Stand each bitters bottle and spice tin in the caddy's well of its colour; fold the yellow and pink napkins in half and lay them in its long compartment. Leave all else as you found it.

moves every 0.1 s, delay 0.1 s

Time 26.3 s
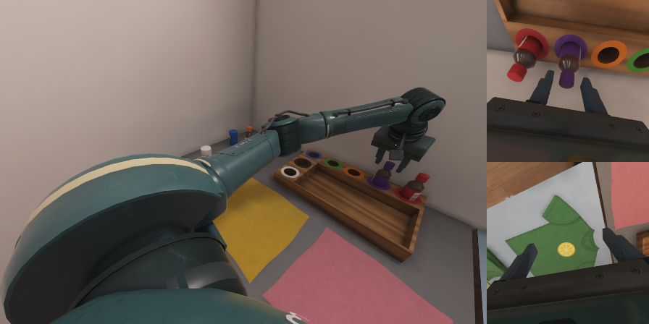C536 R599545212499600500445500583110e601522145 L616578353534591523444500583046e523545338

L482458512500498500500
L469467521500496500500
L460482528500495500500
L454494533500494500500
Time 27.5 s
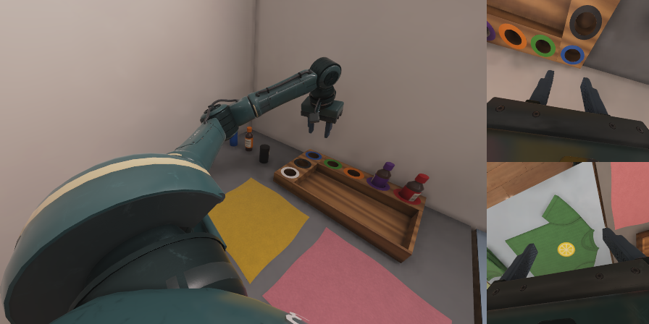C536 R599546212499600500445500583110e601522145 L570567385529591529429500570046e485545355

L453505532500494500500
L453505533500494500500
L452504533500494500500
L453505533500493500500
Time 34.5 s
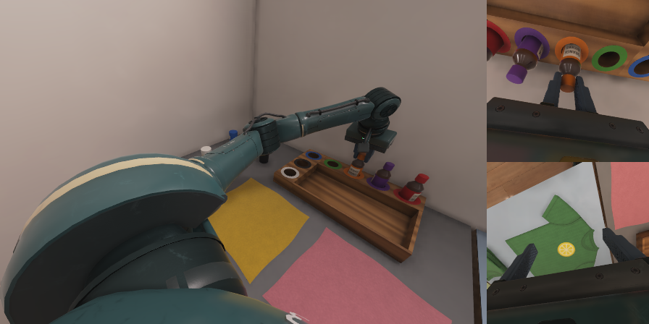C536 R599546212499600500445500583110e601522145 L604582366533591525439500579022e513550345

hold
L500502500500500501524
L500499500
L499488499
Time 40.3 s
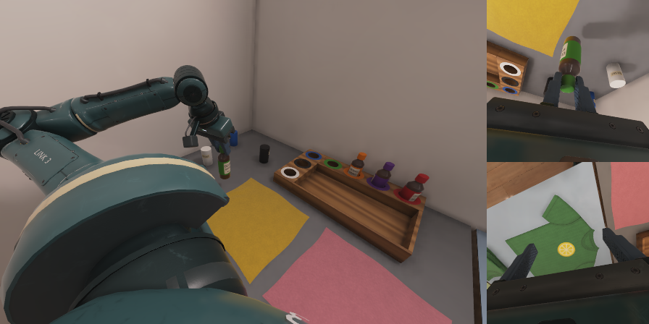C536 R599546212499600500445500583110e601522145 L489569359522592534417500555022e407536318

L554498512500504499500
L554498512500504499500
L554498512501504500500
L553497511500504500500
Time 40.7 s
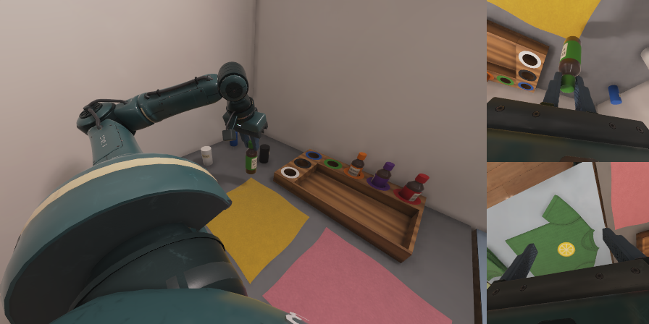C536 R599546212499600500445500583110e601522145 L512568364524591532420500560022e427540340

L555497511500505500500
L554497511500504499500e555510522
L554498511501504499500
L553497512501504499500
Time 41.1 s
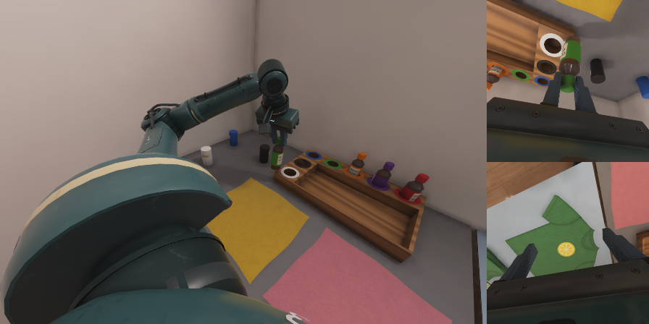C536 R599546212499600500445500583110e601522145 L534567369526592530424500564022e451546353

L555498512500505499500
L554497512500504499500
L554497511500504500500
L555497511501504500500
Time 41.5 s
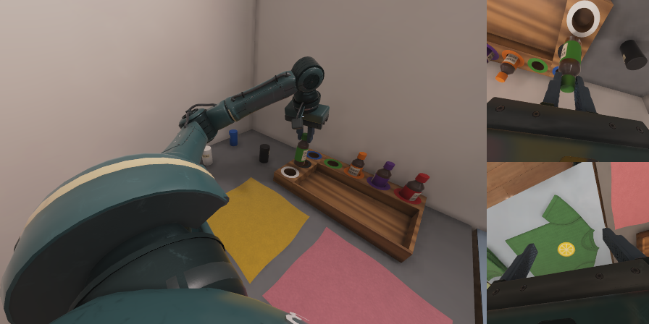C536 R599545212499600500445500583110e601522145 L557566374528592529427500569022e473548356

L555498512501505499500
L553500512500505499500
L550503511500504499500
L538508509
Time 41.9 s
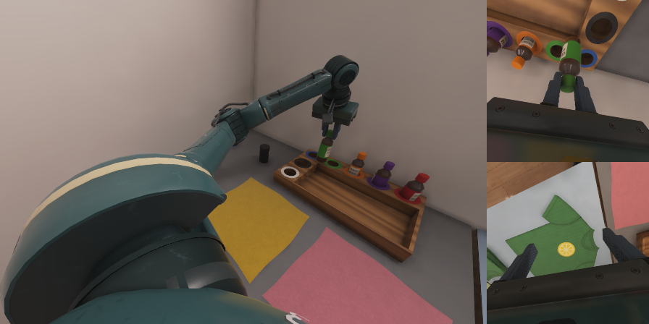C536 R599545212499600500445500583110e601522145 L579566378529592527432500573022e495546353

L523510506501502499500
L510507504
hold
hold
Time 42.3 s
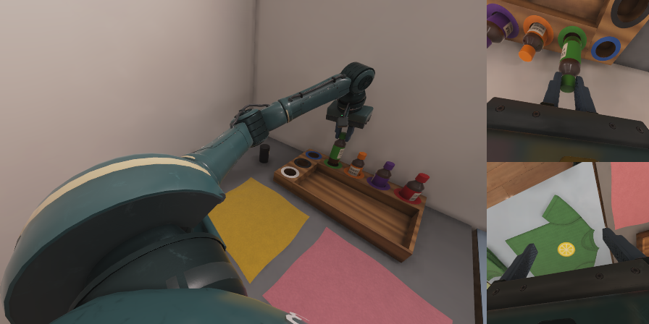C536 R599545212499600500445500583110e601522145 L591570380530592527434500575022e505546349

hold
hold
L500504500e498499501
L500509500
L500512500
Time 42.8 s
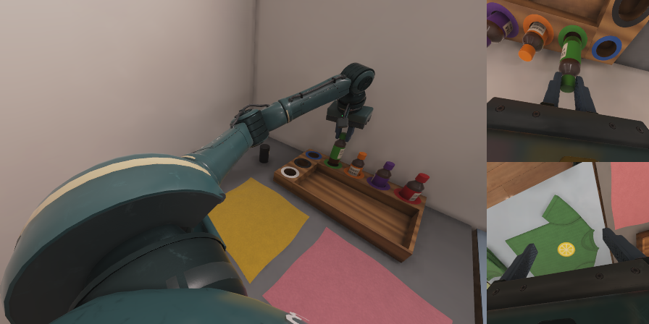C536 R599546212499600500445500583110e601522145 L591570381530591527434500575022e505546349

L500512500
L501515500
L500519500
L500518500
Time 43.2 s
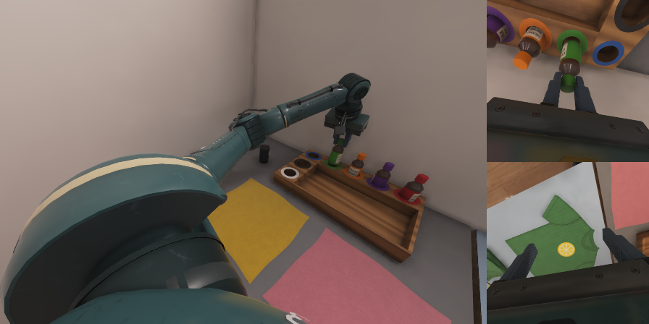C536 R599546212499600500445500583110e601522145 L591576381530591527434500575022e504549350

L500515500
L500508500
hold
hold
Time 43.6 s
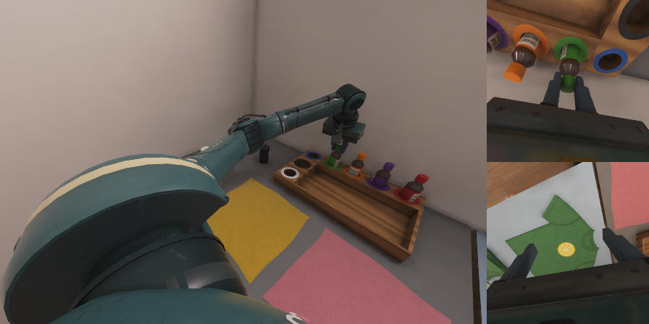C536 R599546212499600500445500583110e601522145 L591582381531591527434500575022e503552350

L500502500499500500540
L500499500500500500540
L499491501500500500540
L495480502500499500536
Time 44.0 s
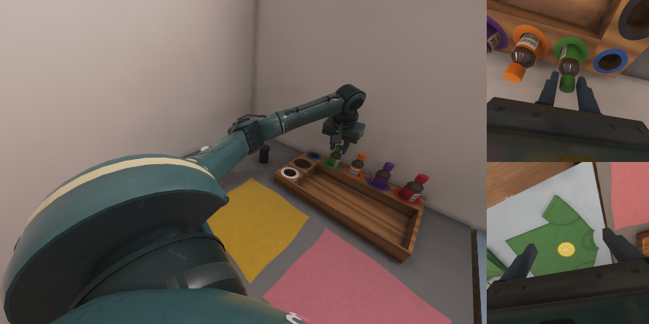C536 R599546212499600500445500583110e601522145 L591582381531591527434500575035e503552350

L483474509499497500500
L470474517500496500500
L460484524500494500500
L455495526500493500500e464497511
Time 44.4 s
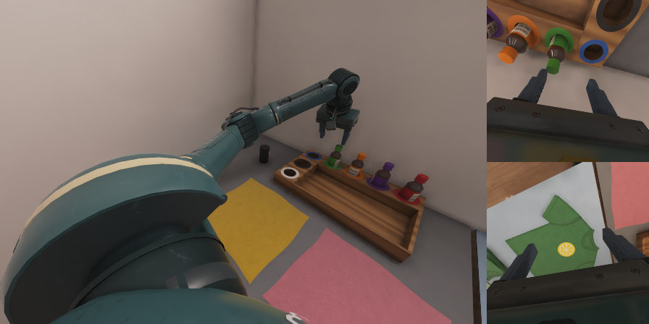C536 R599546212499600500445500583110e601522145 L582572386530591528431500572067e499548352

L453504527500493500500
L451506528500493500500
L452507528500493500500
L452507528500493501500
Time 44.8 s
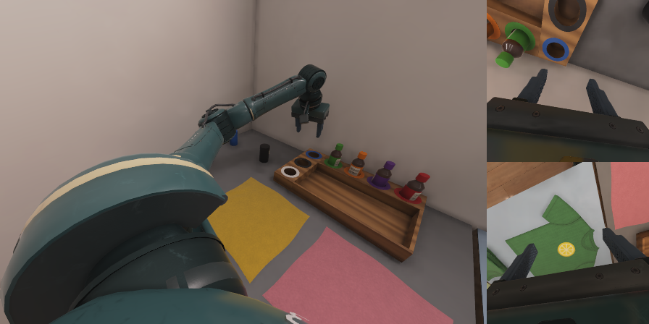C536 R599545212499600500445500583110e601522145 L562572397527591531424500565067e483548356

L453507527500493501500
L453507527500493500500
L453507528500493500500
L453507528500493500500e470495497
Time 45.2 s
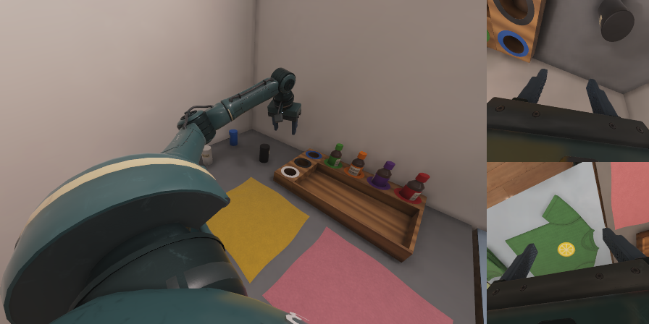C536 R599545212499600500445500583110e601522145 L543575409523591534418500557067e469549356

L453507527500493500500e472495496
L452507527500493500500
L452507528500493500500
L453507528500493500500
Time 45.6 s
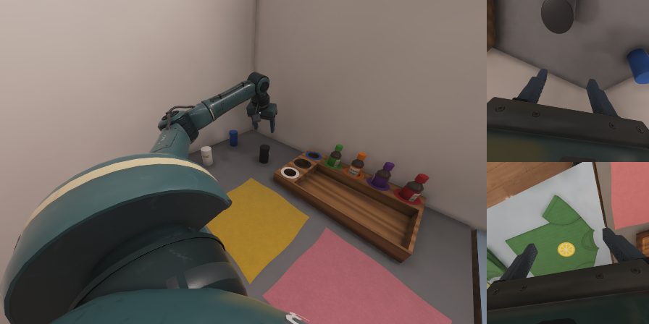C536 R599546212499600500445500583110e601522145 L523579420520591536412500548067e457549354

L454506527500493500500
L453507527500493500500
L453507527500493500500
L455507526500493500500
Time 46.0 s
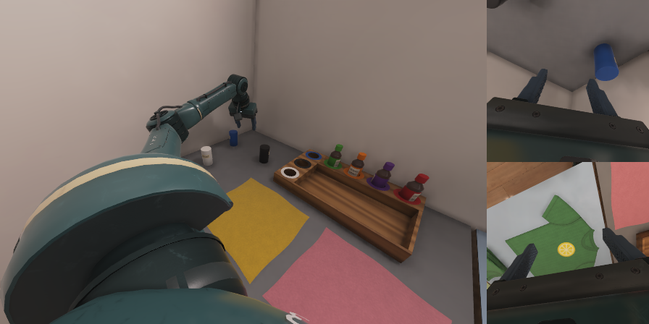C536 R599546212499600500445500583110e601522145 L503582432516591537408500539067e450548353

L465505520500495500500
L475504514501496500500
L487502508
hold
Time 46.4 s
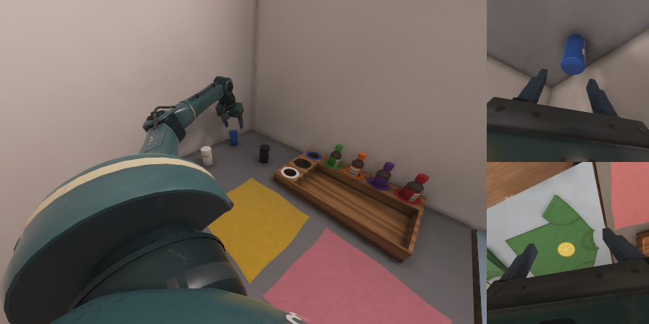C536 R599546212499600500445500583110e601522145 L489584439514591539405500533067e448548352

hold
hold
hold
hold
L501505499499500500495
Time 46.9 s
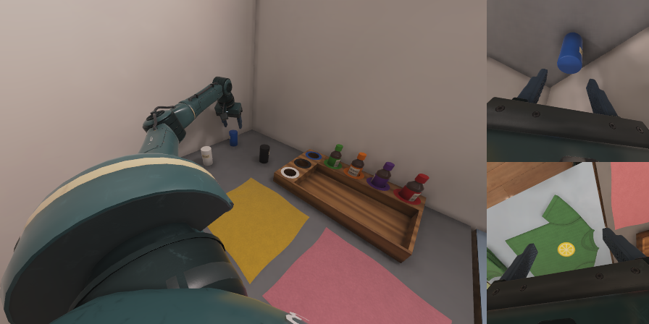C536 R599546212499600500445500583110e601522145 L489584440514591539405500532067e448548352

L500511499
L500519499500500500495
L500523498501500500495
L500520498500500500495
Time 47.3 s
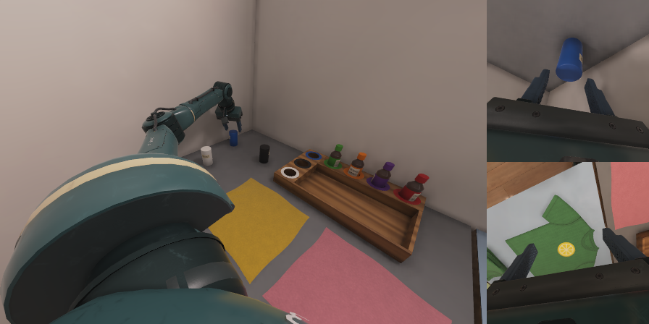C536 R599546212499600500445500583110e601522145 L489589439514591539405500532057e448548352

L499514499500500500495
L500508499500500500495
L500503499500500500495
L500500500500500500495
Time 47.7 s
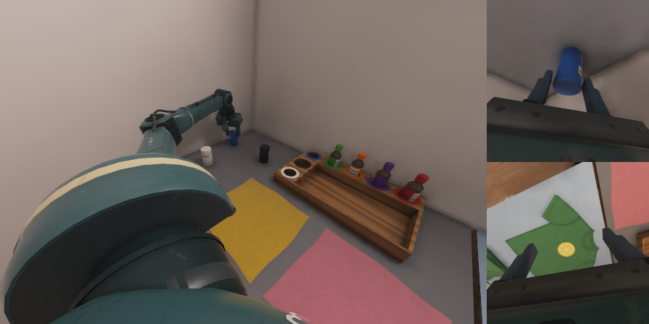C536 R599546212499600500445500583110e601522145 L489595439513591539405500532047e446549351

L500500500500500500495
L501500500500500500495
L501500500500500500495
L501499500
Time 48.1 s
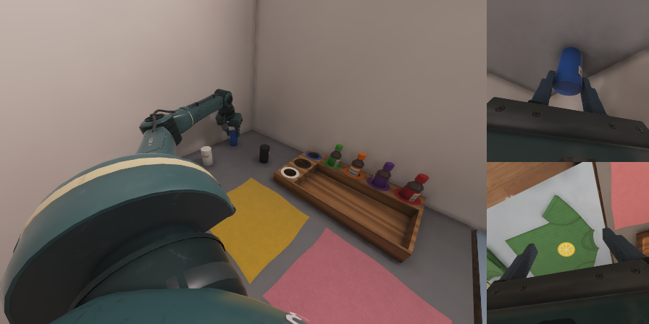C536 R599546212499600500445500583110e601522145 L489595439513591539405500532042e446549351

L501496500500500500495
L503488499500501500504
L508481496500502500500
L523478488500505500500
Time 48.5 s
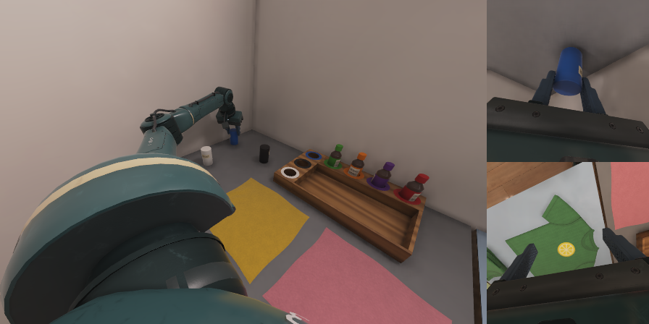C536 R599546212499600500445500583110e601522145 L490592438514591539406500533041e446549351

L537479482500508500500
L546485478500510500500e510498504
L550490476500510500500e513500504
L550494475500510500500e516502505
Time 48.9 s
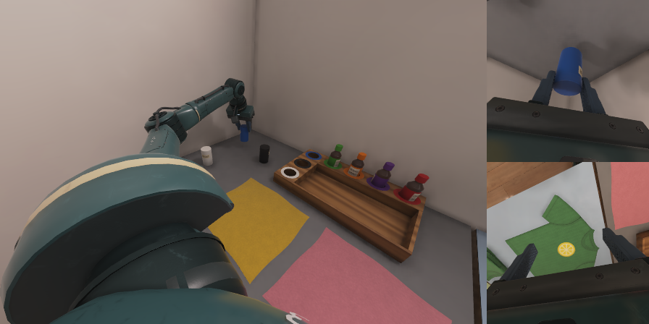C536 R599546212499600500445500583110e601522145 L505584431518591537410500544041e449548352

L551495475500511500500e519504505
L551495475500511500500e521502505
L551495475500511500500
L550494475500511500500
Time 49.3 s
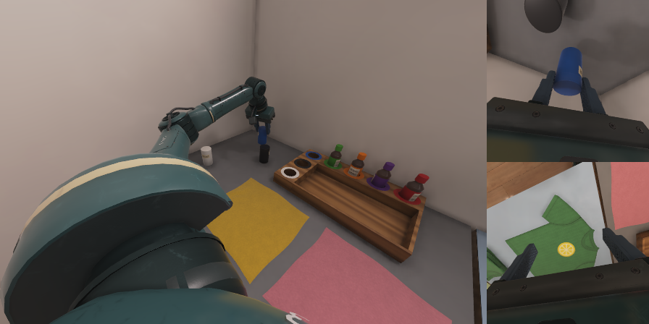C536 R599546212499600500445500583110e601522145 L527582420523591534418500557041e457549354

L551494475499511500500
L551494475500511500500
L550495475500511500500
L550495475500511499500
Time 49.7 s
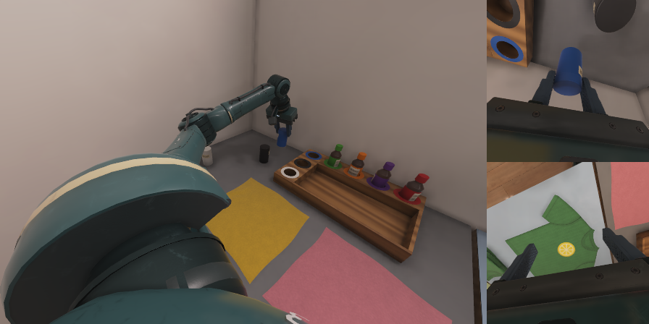C536 R599546212499600500445500583110e601522145 L548579410528591530428500569041e469550356

L550495476500510499500
L551497475500510500500
L548500476500510500500e535497495
L536506482500508500500e525499495
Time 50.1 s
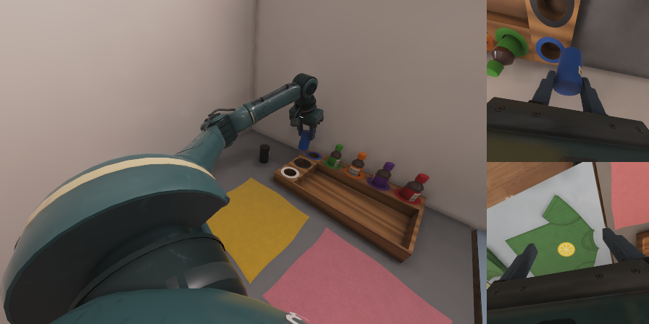C536 R599546212499600500445500583110e601522145 L569578399532591525439500579041e484550355

L522509489500505499500e514502497
L510508495
hold
L500500500
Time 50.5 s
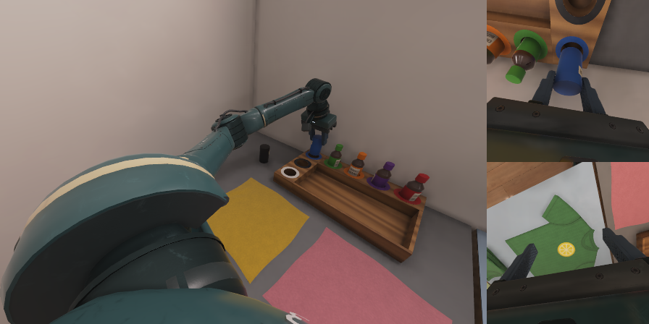C536 R599546212499600500445500583110e601522145 L577581395534591523444500583041e492551354

hold
L500501500
L500504500
L500508501
L500511501
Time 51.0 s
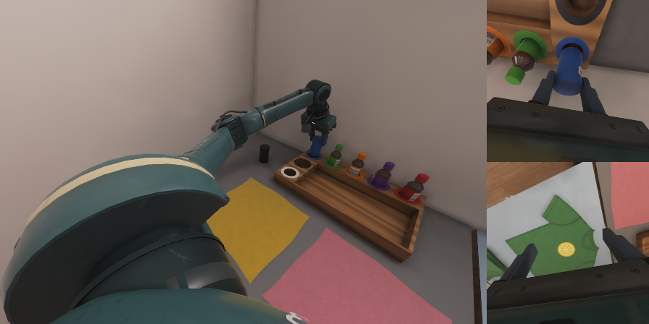C536 R599546212499600500445500583110e601522145 L577582395534591523444500583041e492551354

L500512501
L500516500
L500519500
L500518500
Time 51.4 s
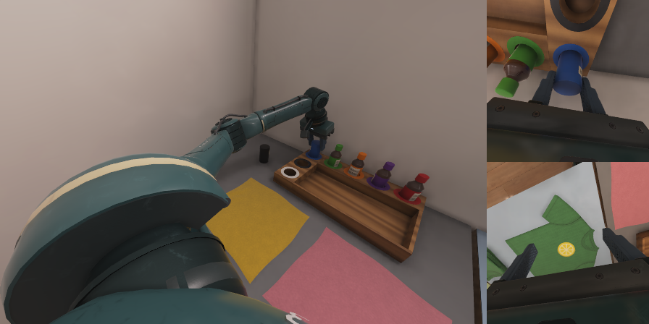C536 R599546212499600500445500583110e601522145 L577588396534591523444500583041e491553354

L500515500
L500509501
hold
L500503501500500501500
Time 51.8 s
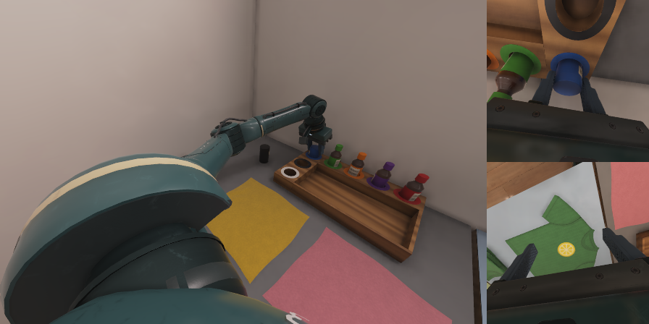C536 R599546212499600500445500583110e601522145 L577592396535591523444500583041e490556354

hold
L500503501500500501525
L500502501
L500499500
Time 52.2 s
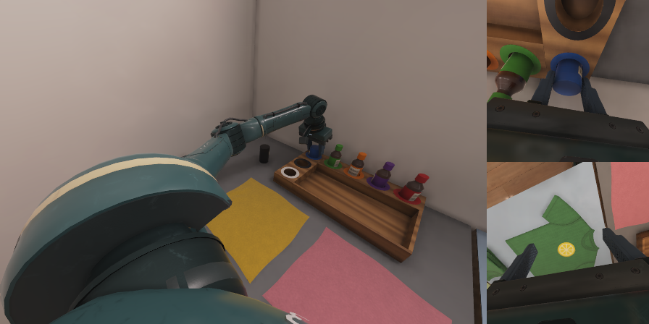C536 R599546212499600500445500583110e601522145 L577593396534591523444500583048e491556353

L500488499
L498478500
L491468501500498500500
L482462502500496500500
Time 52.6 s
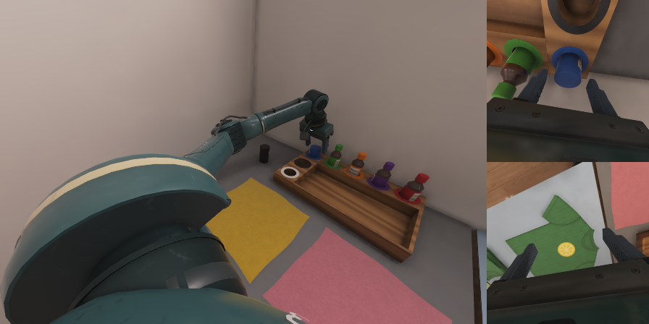C536 R599546212499600500445500583110e601522145 L577587396533591523444500583066e491554353

L467469503500493500500
L456484505500491500500e461493506
L449498506500489500500
L447506505500489500500
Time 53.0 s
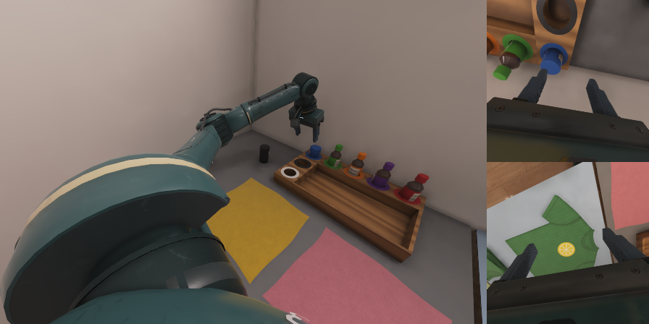C536 R599546212499600500445500583110e601522145 L562577397531591527435500576066e481551356

L447510505500489500500
L448510506499489500500
L449511505499489501500
L451510505500490501500
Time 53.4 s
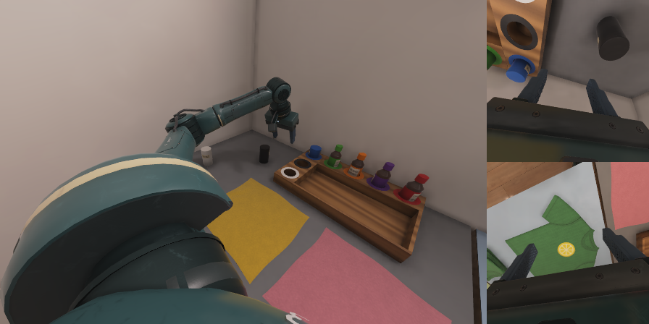C536 R599546212499600500445500583110e601522145 L540581400527591531424500565066e461551355

L461508504500492500500
L473505503500495500500
L486503501500497500500
hold
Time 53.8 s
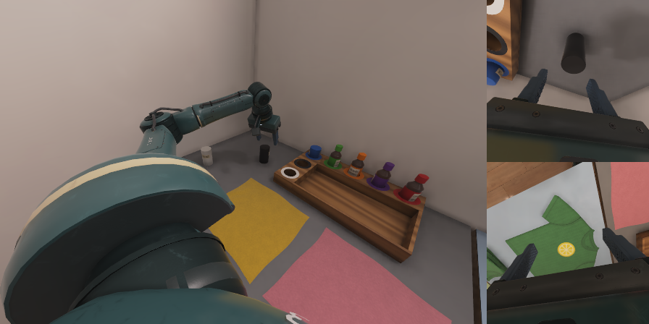C536 R599546212499600500445500583110e601522145 L526584401523591534418500557066e446548351

hold
hold
L500505500500500501495
L500511500
L500519500499500500495
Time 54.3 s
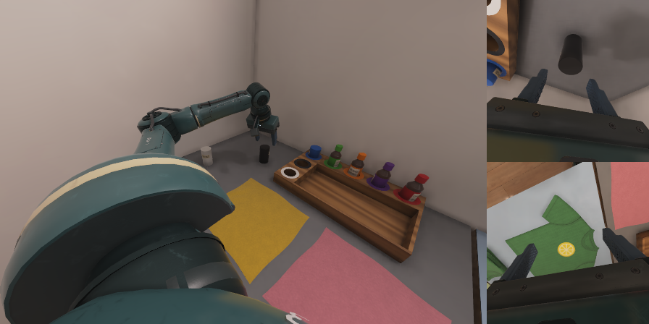C536 R599546212499600500445500583110e601522145 L525584401523591534417500556063e445548351

L499523500500500500495
L499522500500500500495
L500516499500500500495
L500508500500500500495
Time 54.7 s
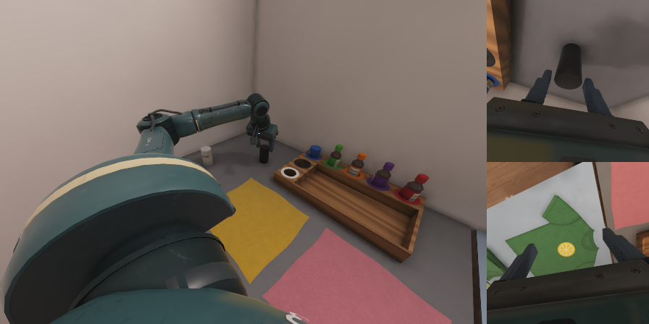C536 R599546212499600500445500583110e601522145 L525593401523591534417500556053e444549350

L500502500500500500495
L500500500500500500495
L500500500500500500495
L500500500500500500495
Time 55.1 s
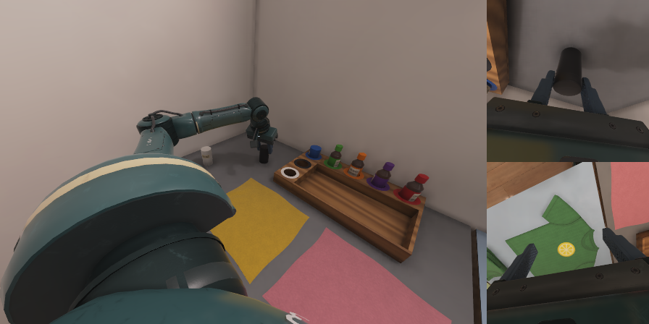C536 R599546212499600500445500583110e601522145 L525595401523591534417500556043e444549350

hold
L500498500500500500495
L500496500500500500504
L501489499
L503481498
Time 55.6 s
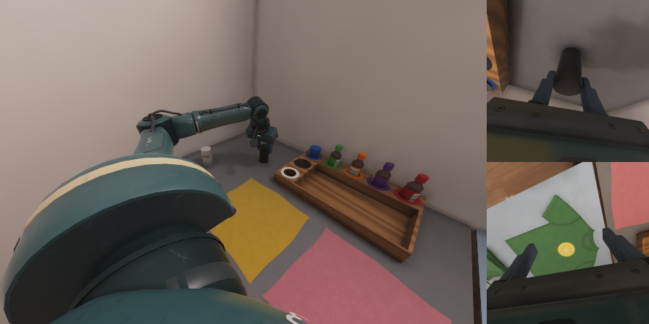C536 R599546212499600500445500583110e601522145 L525594401523591534417500556042e444549350

L512472493500502500500
L522468488500503500500
L533473483500505500500
L540482479500506500500e532502509
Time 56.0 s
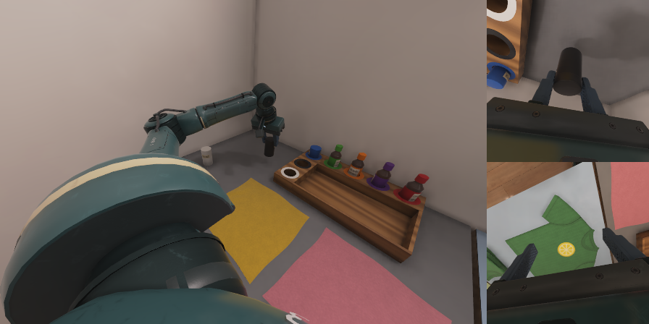C536 R599546212499600500445500583110e601522145 L531582397524591533419500558042e448549352

L543490476500506500500
L544493476500506500500
L544497476500506500500
L542501477500505499500
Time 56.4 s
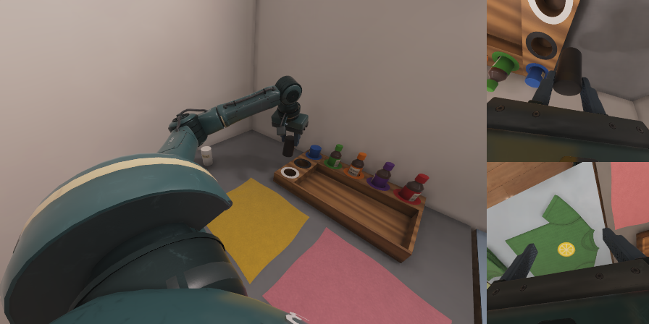C536 R599546212499600500445500583110e601522145 L549578388526591531424500566042e463551355

L531506483500504499500
L518510490
L508508496500501500500
hold
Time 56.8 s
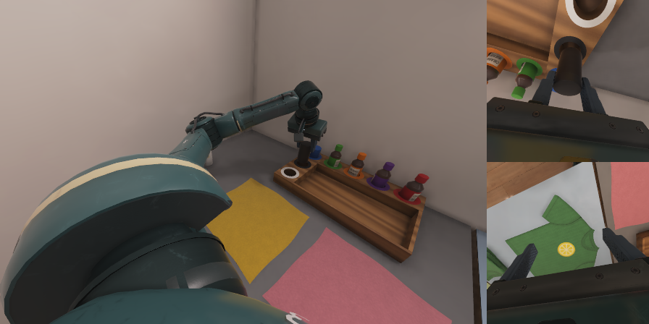C536 R599546212499600500445500583110e601522145 L561581381528591530428500569042e473553356

hold
hold
L500503500
L500508501
L500511501
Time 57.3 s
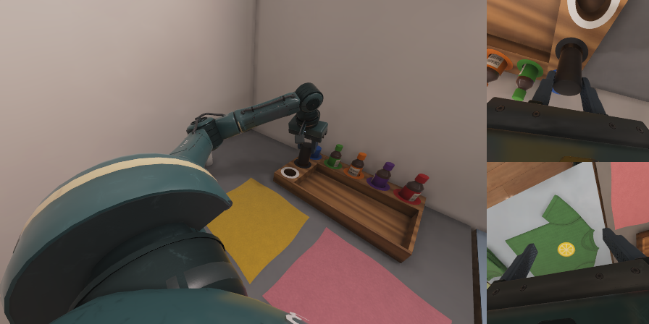C536 R599546212499600500445500583110e601522145 L561582381528591529428500569042e474553356

L500513501
L500516500
L500519500
L500518500
